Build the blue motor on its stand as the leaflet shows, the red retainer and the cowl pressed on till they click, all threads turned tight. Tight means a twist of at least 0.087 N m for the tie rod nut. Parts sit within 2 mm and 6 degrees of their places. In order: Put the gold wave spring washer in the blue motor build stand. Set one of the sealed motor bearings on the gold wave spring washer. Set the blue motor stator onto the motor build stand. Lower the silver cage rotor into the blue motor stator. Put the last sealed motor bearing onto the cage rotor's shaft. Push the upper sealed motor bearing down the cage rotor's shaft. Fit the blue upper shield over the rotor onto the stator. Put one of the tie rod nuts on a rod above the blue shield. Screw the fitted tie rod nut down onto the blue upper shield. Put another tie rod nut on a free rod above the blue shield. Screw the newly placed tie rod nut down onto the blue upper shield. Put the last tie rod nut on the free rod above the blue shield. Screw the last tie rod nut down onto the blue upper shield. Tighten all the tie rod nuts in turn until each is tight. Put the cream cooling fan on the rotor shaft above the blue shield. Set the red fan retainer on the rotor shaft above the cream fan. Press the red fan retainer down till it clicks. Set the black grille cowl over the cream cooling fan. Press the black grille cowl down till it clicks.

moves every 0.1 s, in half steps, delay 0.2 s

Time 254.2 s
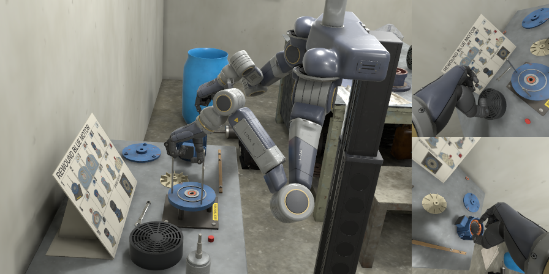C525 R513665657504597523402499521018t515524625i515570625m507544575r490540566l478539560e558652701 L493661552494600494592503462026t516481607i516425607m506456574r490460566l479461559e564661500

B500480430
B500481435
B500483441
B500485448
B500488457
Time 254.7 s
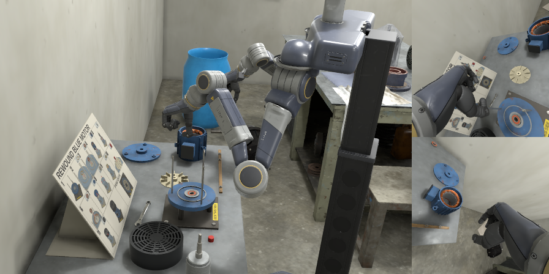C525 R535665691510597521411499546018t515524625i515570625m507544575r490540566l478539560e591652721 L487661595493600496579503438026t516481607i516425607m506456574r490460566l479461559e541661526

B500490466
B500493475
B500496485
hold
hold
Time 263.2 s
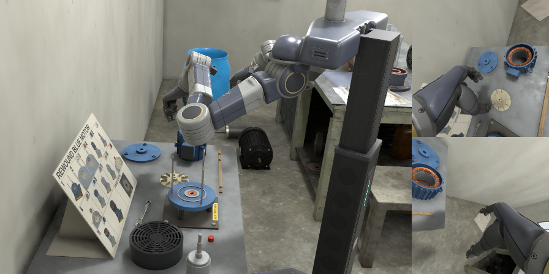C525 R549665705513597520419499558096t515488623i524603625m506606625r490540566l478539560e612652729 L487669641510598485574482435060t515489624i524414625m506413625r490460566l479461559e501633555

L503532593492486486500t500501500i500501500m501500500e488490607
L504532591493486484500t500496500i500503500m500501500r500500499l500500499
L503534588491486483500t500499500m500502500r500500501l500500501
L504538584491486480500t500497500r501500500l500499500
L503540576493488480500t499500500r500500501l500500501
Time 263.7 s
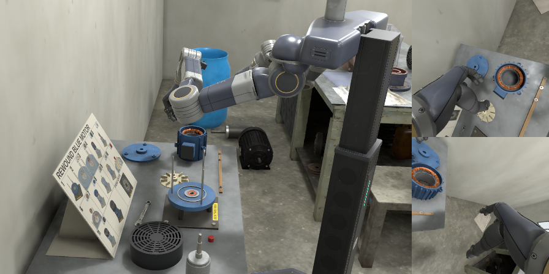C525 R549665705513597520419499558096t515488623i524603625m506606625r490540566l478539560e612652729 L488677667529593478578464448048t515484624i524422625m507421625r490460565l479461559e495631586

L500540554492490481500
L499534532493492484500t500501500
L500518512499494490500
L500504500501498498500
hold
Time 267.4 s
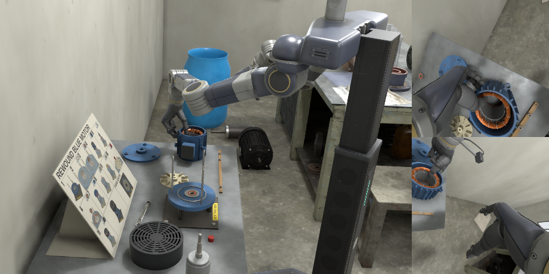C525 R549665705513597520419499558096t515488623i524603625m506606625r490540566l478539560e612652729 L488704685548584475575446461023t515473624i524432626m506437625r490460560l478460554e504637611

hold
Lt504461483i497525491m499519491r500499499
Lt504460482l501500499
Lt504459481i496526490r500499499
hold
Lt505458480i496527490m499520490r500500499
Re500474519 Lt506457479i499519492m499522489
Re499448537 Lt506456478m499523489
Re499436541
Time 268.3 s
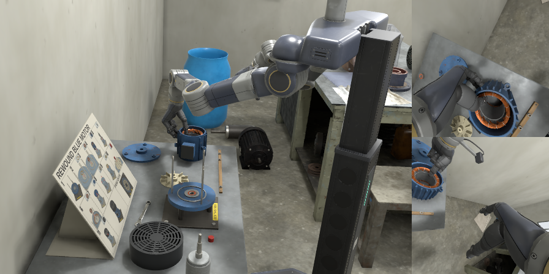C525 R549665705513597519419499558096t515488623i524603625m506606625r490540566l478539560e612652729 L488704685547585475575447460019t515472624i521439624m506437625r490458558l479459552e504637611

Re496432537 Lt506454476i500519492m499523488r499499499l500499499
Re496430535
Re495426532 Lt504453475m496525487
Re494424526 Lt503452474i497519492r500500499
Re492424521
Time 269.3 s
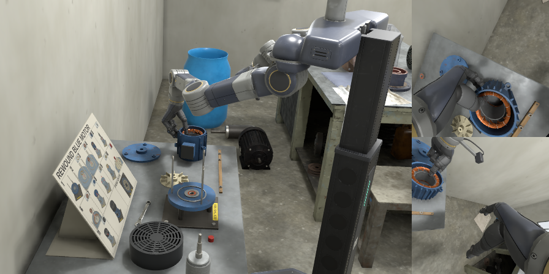C525 R549665705513597520419499558096t515488623i524603625m506606625r490540566l478539560e609615744 L488704685547585475575447460019t516472624i522440624m507437625r490457556l478458551e504636611

Rt500505501i500495500m500494500 L504502498497494489500
Rt500512501i500489500m500488500 L503504495497486486500
Rt500513501m500488500 L501504491497480486500
Rt500513500m500488500 L499502486497474489500
Rt500512500i500493499m500488500 L498502480496466491500m497524489
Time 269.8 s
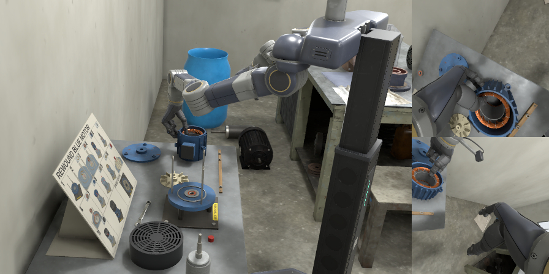C525 R549665705513597520419499558091t515493624i524597627m506600625r490540566l478539560e609615744 L488704685549584477576446464020t516473624i522440624m507436625r490457556l478458551e504637611

Rt500513500i500488500m500488500 L496504472496460491500
Rt500512500i500487500m500488500 L496504467496456491500m496527487
R497498493500502500500t500505500i500494500m500495500 L497504466496454491500i496517493m493526488e495508476
R480504490493508496500t500503500i500495500m500495500 L501504463496452491500
R459512487486516492500t500498500i500499500m501500500 L503504464496452491500i496518492m495529485
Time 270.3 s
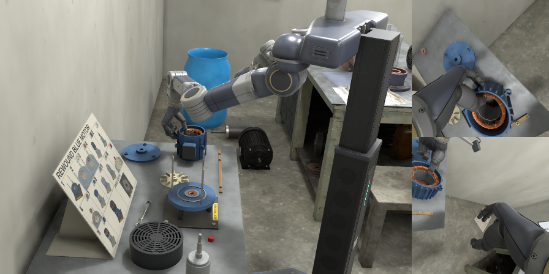C525 R549665706513597519419499559054t515513624i524582625m506582625r490540566l478539560e609615744 L488703683555583495582445488019t514471623i525440624m512434625r490457556l478458551e503640605

R438518484481524489500t500503500i500497500m500497500r500500499l501500499 L506506466497454489500
R423522480478530489500t500502500r499500500l501500500e427522475 L507504469499454490500
R416526478477536491500t500505500i500497500r500500499 L510504471499454490500
R413526478476536493500t501511499i500494500m500494499r500501498l500501498 L513504470500454488500t509453474i498520491m497528486
R414528476475536495500t500501500i501500500m500501500r500500501l500500501 L517504471500454488500e506516478
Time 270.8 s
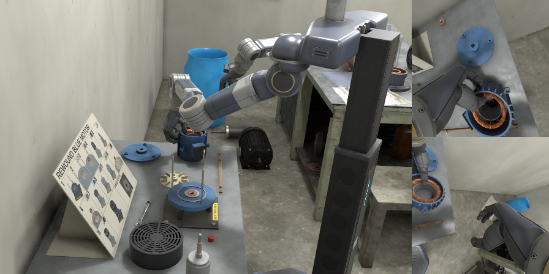C525 R534670701524597500434516573045t515516624i524577625m506576625r490540566l479539559e596620740 L487703677550584522580445526020t512471623i522439624m507434625r490457556l478458551e503644597

R416530478476538497500t500498500i500502500m500501500r500500501l500500501 L521504473500454488500
R417532479476538497500i500503500 L521504477503454488500
R420534482477538500500e449516456 L522504478503454488500
R426540484475538503500e459516459 L525504482503456490500
R435542487475534503500 L525504485503460490500
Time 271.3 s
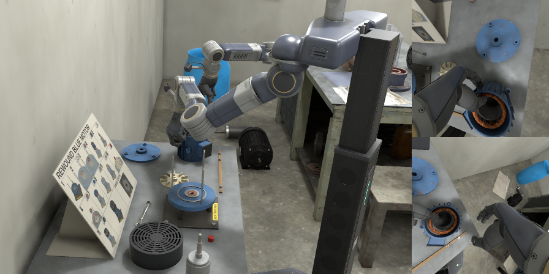C525 R510678694523592468464539585043t515518624i524576625m506576625r490540566l479539560e578627728 L490703672537583541561445557020t513472624i522439624m508434625r490457556l478458551e505649591

R456538492476526505500 L523504488506464490500
R477530496481520505500 L521504492508470491500t510453474m497529486
R493516500 L522504494508476491500
L520504498508482491500
hold
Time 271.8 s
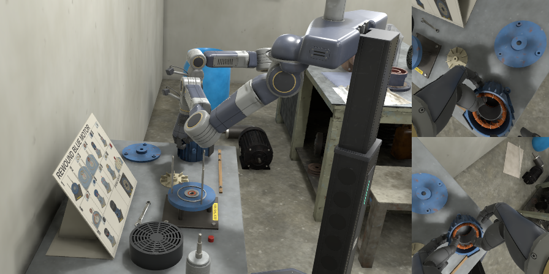C525 R497688691511583446484555582043t515518624i524576625m506576625r490540566l479539560e571633720 L492703669523583550541445573020t513472624i522439624m508434625r490457556l478458551e508653588

R503498499 L512504500507496492500t510453473m498526488
Lm498528487
R503498499499500502500 L509504501
Lm497529485e498502492
hold
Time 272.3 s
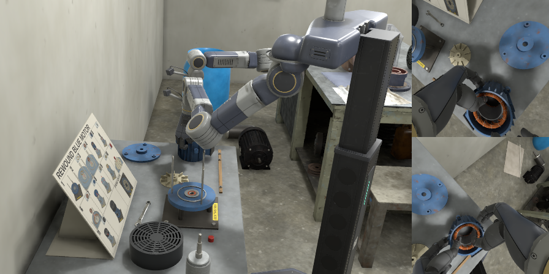C525 R496688691510583445484556581043t515518624i524576625m506576625r490540566l479539560e571633720 L494703669519584551534445576020t514472624i523439624m508434625r490457556l478458551e510654588

hold
R509512496500510500500 Lt511453473m498528486
R515528495501520498500
R517544494501522498500
R515552495500520500500e512524496
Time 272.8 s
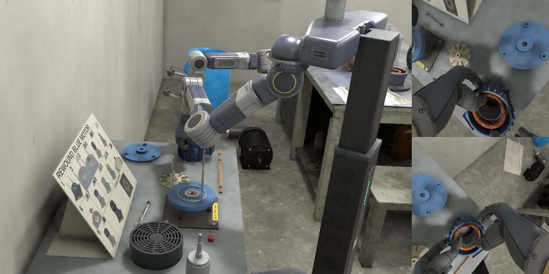C525 R497691690507583444488556582043t515518624i524576625m506576625r490540566l479539560e572635720 L493703669519584551534445576020t513472624i522439624m507434625r490457556l478458551e509654588

R511550497500514500500 L509504501508500491500
R507540500500506500500
R503520499
hold
hold
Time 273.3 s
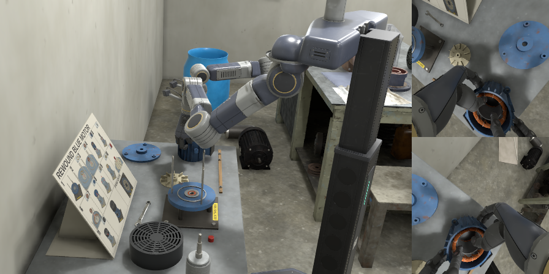C525 R499703690500583444499556583044t515518624i524576625m506576625r490540566l479539560e575641719 L493703669520583551534445576020t513472624i522439624m507434625r490457556l478458551e509654588

R503502499502502501500t500505500i500496500m500496500
R504504498t500513500i500488500m500488500
R504504498i500488500m500498500
R501500498499500502500t500511500i500501500m500503500
R502498497t500506498i499495498m500496498l500500499
Rt500506498i499494499m500492499r500500498l500500498
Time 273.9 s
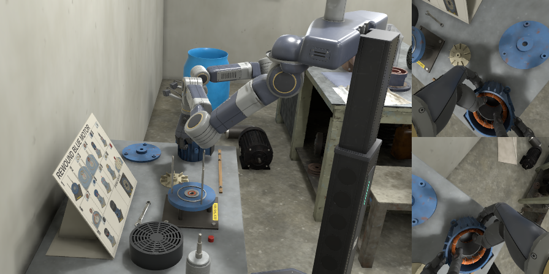C525 R499704690499583444500556583027t515527624i524570626m506569625r490540566l479539560e575642718 L493703669520584551534445576020t514472624i522439624m507435625r490457556l478458551e509654588

Rt500506498i499492499m500490499r500500497
Rt501507498i500494499l501500498
Rt501510497i500493498m499492498r500501498l501501498
Rt501511497i500493498r500501498
Rt501512496i500492498m499492497r500501498l500501498
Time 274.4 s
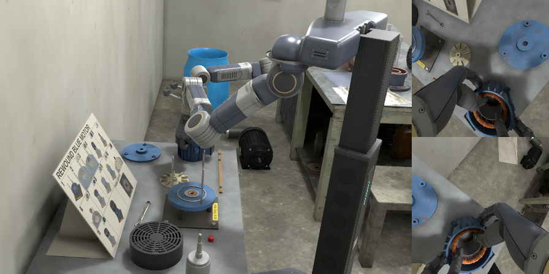C525 R499704690499583444499556583023t515529624i523567625m507569625r490540564l479539558e576642718 L494703669520584551534445576020t514472624i522439624m507435625r490457556l478458551e509654588

hold
Rt501514496i500491498m499490497r500500498
hold
Rt501516496i499490498l500500499
Rt501517495i499490497m499489496
Rt501518494i499489497r500501499
Rt502519494m499488496l500500499
Rt502520493i499489497m498487495r500501499
Rt502521493i499488497
hold
Rt502523492i500487496m499485494r500500499l501500499
Rt502524491
Rt503525491i499486496m499484494
Rt502526490
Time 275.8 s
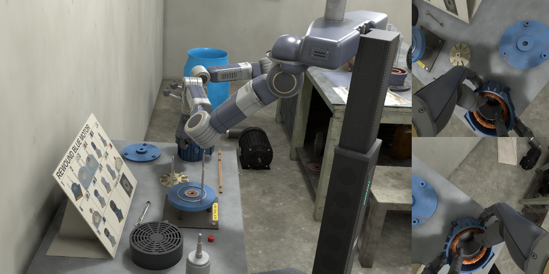C525 R499704690499584445499555584021t515531623i522566625m507568625r490542559l478540554e576642718 L494703669520584551534445576020t514472624i522439624m507435625r490457556l478458551e509654588

Rt502527489i499485495m498483493
hold
Rt503528488i499484494m498482492r499500499 Lt511452472
Rt503529487r499501499l500501499
Rt503530487i499483494m498481492r500501498
Rt503531486l500501499
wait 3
R504498498
hold
Ri499482494m498480491r499501499l500500499
hold
Rt503533485i499481493m498479490
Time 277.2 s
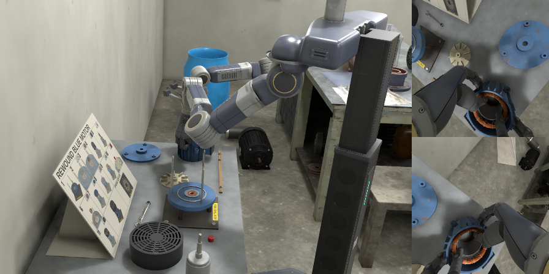C525 R499704690499584446499554584021t516532623i523566625m507568625r490543556l478542551e575642718 L494703669520584551534445576020t514472624i522439624m507435625r490457556l478458551e509654588

Rt504537481i498479492m498476489
Rt505539479i498477491m498475488
Rt505540479
Rt504541478m496474487
Rt503541477
Rt503542476m494473487
R498490496t504543475i495478491 L501496503
R499474497 L499480502
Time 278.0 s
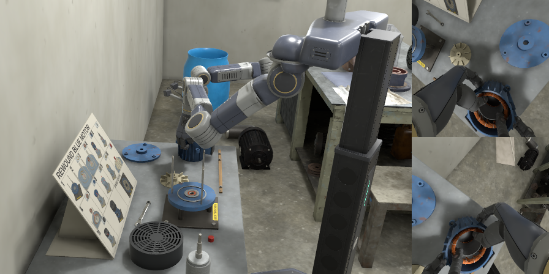C525 R500704690499584446500554584020t518531623i525565625m511568625r490544556l478542551e575641718 L494703669520584551534445576020t515472624i522439624m507435625r490457556l478458551e509654588

R500450500t508542476i499476490 L498456503
R501426503493504500500 L498428503509502496500
R499418506492510502500e492466514 L490418508509508496500t508455474m499530485
R492416516492516502500t505541477i501474490m502473487e488464509 L475420515509514496500
R488432521490518501500e486472503 L469434521509516496500
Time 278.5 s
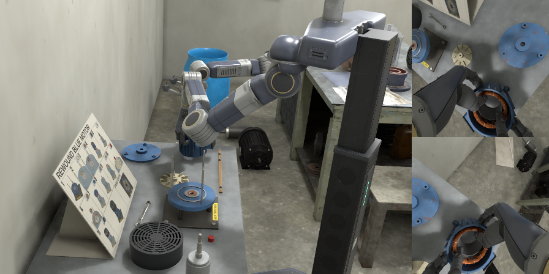C525 R499698690499585447499553585019t515533623i519566625m503569625r490544556l478542551e575639720 L494699670521583551534445576019t516470623i522438625m506434626r490457556l478458551e507652589

R491454515491516499500e492482502 L476454516507512497500
R499470509491510499500e496492502 L489472507508508495500
R504476505490506501500e502496504 L496480502509504496500i499523490m500529485
R506484501492504502500t504541477m502473486e503500502 L501486498
R507488500492504502500e503500502
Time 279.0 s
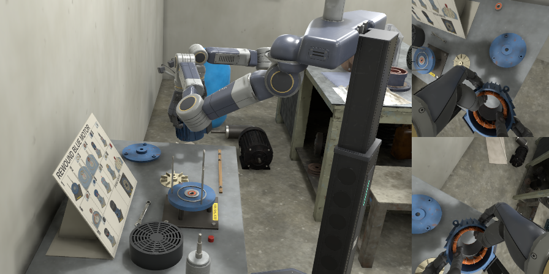C525 R495683694493585448510553584019t516533623i519566625m503568625r490544556l478542551e572632721 L488683674529583548544444571018t516470623i521438625m505434626r490457556l478458551e502642595

Rt503540477i501474489e503502502 Lt508455474i501524489m501528486
Rt502541477i498476490m497471485
hold
R504486498 L502488497t508455474i498521491
R505478499e504486505 L505478496508500495500i497519492m496531483e497488493
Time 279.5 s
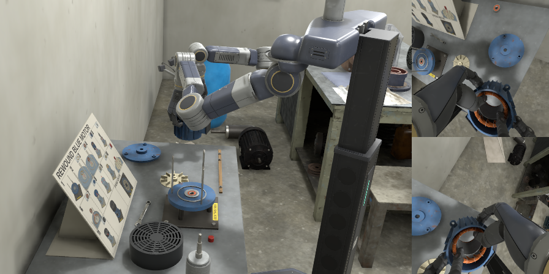C525 R496682694492585448513552584020t517532623i525565625m510569625r490544556l478542551e572632721 L488682674528583548545444570019t515470623i521438625m506434626r490457556l478458551e502642595

R505466499e504472505 L504466498e500476493
R505454499e505464503 L504456498e500466493
R505446499e503460502 L505448496e500462493
R505438499e502456504 L505440496e499458495
R505440499e502458504 L502442497i498520491e499460495
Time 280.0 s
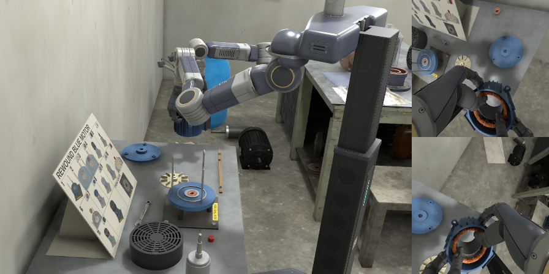C525 R495677694491585448512552584020t515532623i521566625m506569625r490544556l478542551e572626721 L487677674528583547544445571019t516470623i523438625m508434626r490457556l478458551e501636595

R505450499e503462502 L502452497e500464496
R505454499e503464502 L504456498e501466494
R505452499e503464502 L504452498i497520492m497528485e501464494
R505450499e503462502 L504450498e501464494
R505452499e503462502 L505454496e501464494
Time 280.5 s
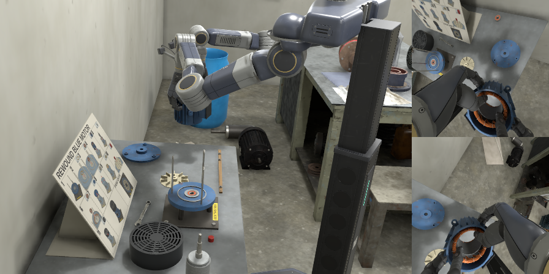C525 R495664694491585448512552584020t515532623i521566625m506569625r490544556l478542551e572615721 L487665674528583547544445571019t516470623i524438625m509434626r490457556l478458551e501625595

R505450499e503462502 L505452496e500464493
R505452499e503464502 L503454495i498522491m499529484e501464494
R505448499e503460502 L502450497e500462496
R505450499e503460502 L504452498e500462496
R504450500e503462502 L505454496t508456475i500523490e500462496
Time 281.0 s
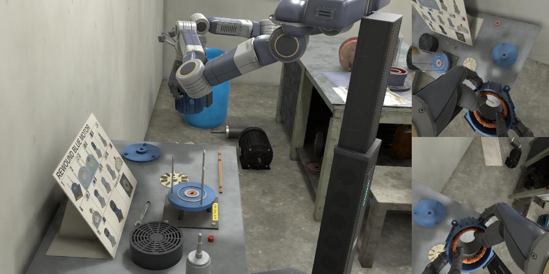C525 R495654694492585448512553584020t515532623i521566625m506569625r490544556l478542551e572604721 L487655674528583548545445570019t515470623i522438625m506434626r490457556l478458551e501614595

R507454500e505464503 L505456496e501462494
R505458499t502541476m499472486e505464503 L505460496m500526487e501464494
R505468499e505472503 L505470496i498521491m498527486e501474494
hold
Ri498477491 Li497520492m497531483
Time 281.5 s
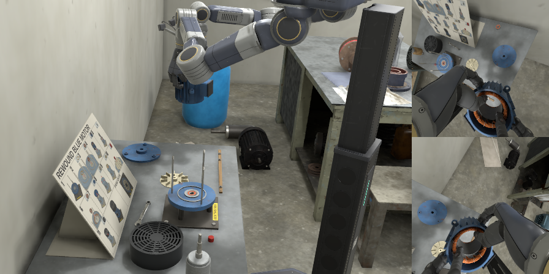C525 R495644694491585448512553584020t515532623i521566625m506568625r490544556l478542551e572593721 L487644674528583548545445570019t515470623i522438625m507434626r490457556l478458551e501603595

hold
hold
Li498521491m498528485
B500500501
Li499522491m498531483 B499500506
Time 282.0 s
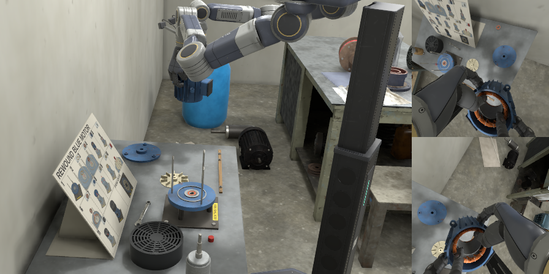C525 R495642694492585448513552584020t515532623i524565625m510569625r490544556l478542551e571591721 L487642674528583548545445571019t514470623i522438625m507434626r490457556l478458551e501601595

B497498516
B495497529
Li497520492m496529484 B494496540
B492495550
Rt503542477i496478492m495471485 B491494559
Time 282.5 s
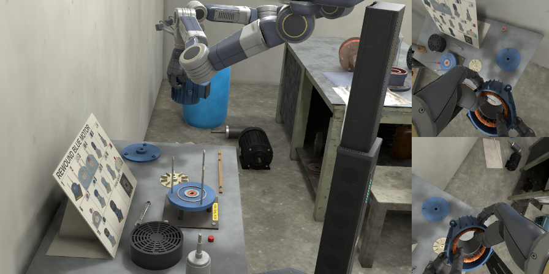C525 R492642687495585448508552585020t515532623i525565625m510569625r490544556l478542551e568591719 L485643667525584549540445574019t515470623i524438625m509434626r490457556l478458551e504601590

Lm497532482 B490493566
B489492571
Rt504541477i498477491 L504490498 B488492574
Li498521491m498529484 B488492576
B489492576
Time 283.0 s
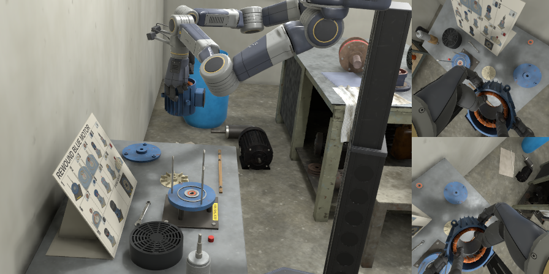C525 R485642656508585448487553584020t515532623i522566625m507569625r490544556l478542551e551591707 L483642635512583554521445581019t515470623i522438625m507434626r490457556l478458551e519601566

Lm498531483 B489492574
B489493570
B490493564
B492494556
B493495547
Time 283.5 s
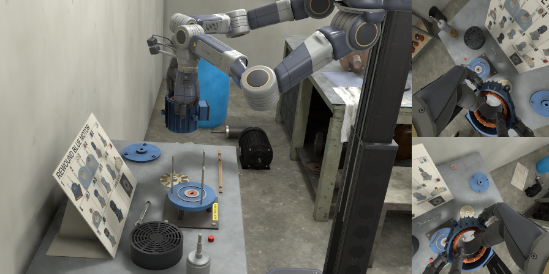C525 R486642621522585452464553577020t515532623i522566625m507569625r490544556l478542551e535591688 L490642600497583555498444583019t515470623i522438625m507434626r490457556l478458551e544601543

B494496537
B496497526
B498499515
hold
R504490505
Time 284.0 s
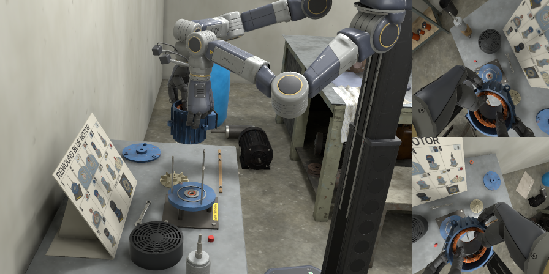C525 R490642603529585456453553571020t515532623i522566625m507569625r490544556l478542551e529591675 L498642583489583554486445582019t515470623i522438625m507434626r490457556l478458551e561601534

hold
hold
hold
hold
hold
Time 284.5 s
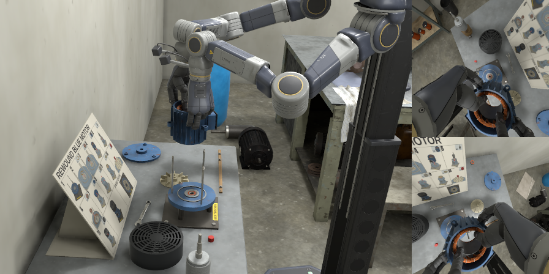C525 R490642602529585456452553570020t515532623i522566625m507569625r490544556l478542551e528591674 L498642582489583554485445582019t515470623i522438625m507434626r490457556l478458551e562601533

hold
hold
R510488494500506500500 L507490488500506500500
R518488481497512501500 L509490473497512501500
R528492468492518498500 L512492456502518501500t507457476
R534498459490524497500 L516496446504524500500
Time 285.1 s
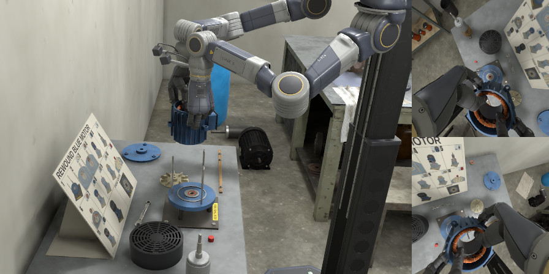C525 R490642602528585456453552571020t515532623i522566625m507569625r490544556l478542551e528591673 L498642582489584554486445582019t515470623i522438625m507434626r490457556l478458551e562601533

R534502462492528498500 L510502448504528500500
R531504472492530498500 L504504458504528500500
R521504485491528499500 L498504476504526500500
R514504497491524499500 L494504487503524499500e500492493
R509506505492516498500e504512505 L495506497503516499500e499492497
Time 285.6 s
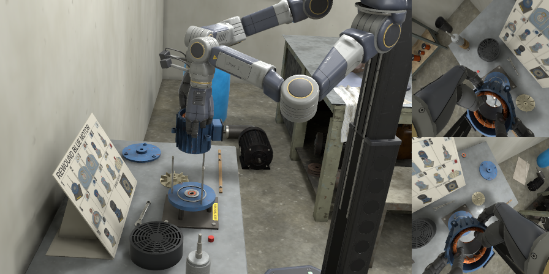C525 R497644591515586451470552580019t515533623i522566625m507569625r490544556l478542551e530594666 L500644570502586551506449586018t514469623i522438625m507434626r490457556l478458551e566601526

R507506509492510498500e503508507 L498506499504508500500
R505504508t505540477m498471484e504508509 L501504498
R506500506e502506508 L505500496505500499500
Re501504510 L507496497
hold
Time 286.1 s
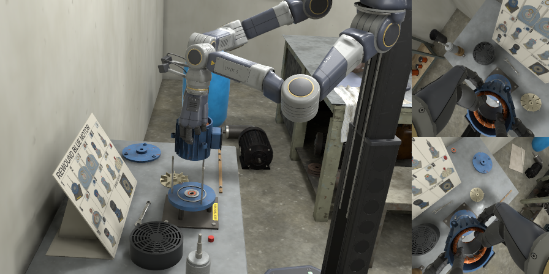C525 R498648590508585448482553583019t514533623i522566625m507569625r490544556l478542551e531597664 L498648569508586550519450584018t514469623i522438625m507434626r490457556l478458551e567600526

hold
hold
R502504508 L503502499
R502520508489498498500 L503518499504498498500
R505532508e509520512 L504532500502498497500
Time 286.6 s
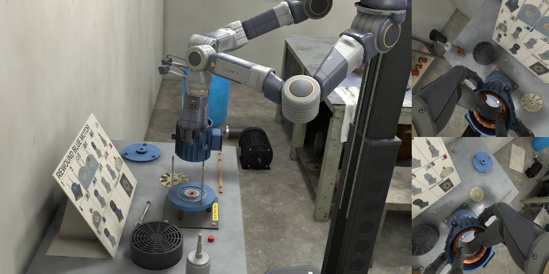C525 R499649589508585448482553583019t515533623i522566625m507569625r490544556l478542551e531597664 L498649568508586550519450584018t514469623i522438625m507434626r490457556l478458551e567601526

R505538508e508518510 L504536500
R505532508e508516507 L505532499
R505522508492500498500e508514507 L505522499
R505506508e503508507 L504506498
Re500504507 L505496499
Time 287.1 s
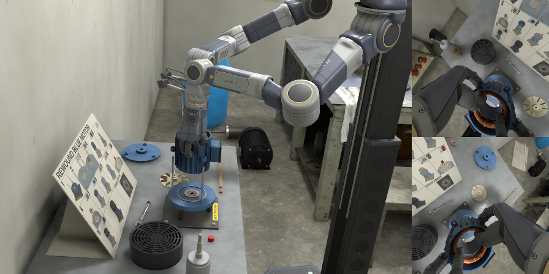C525 R498659590509584447481554582019t515533623i522566625m507569625r490544556l478542551e533602665 L498659569508587548518451585018t514469623i522438625m507434626r490457556l478458551e568604528

hold
hold
R503490507
R504494505 L504494498
R504496505 L504498498
R504498505 L505500499
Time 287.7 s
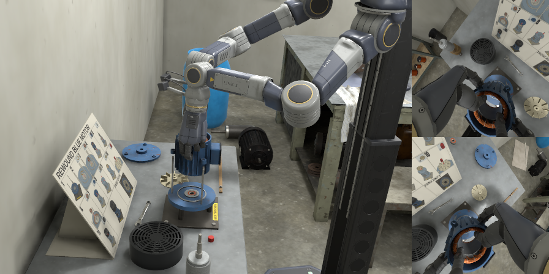C525 R498662590509584447482554582019t515533623i522566625m507569625r490544556l478542551e534602665 L498661569508587548518451585018t515469623i522438625m507434626r490457556l478458551e568605528

R503498507493498500500 L505498499
R505498508 L505498499
R505498508 L505500499
R505500508 L505500499
R505498508 L505498499t506457477m498531482
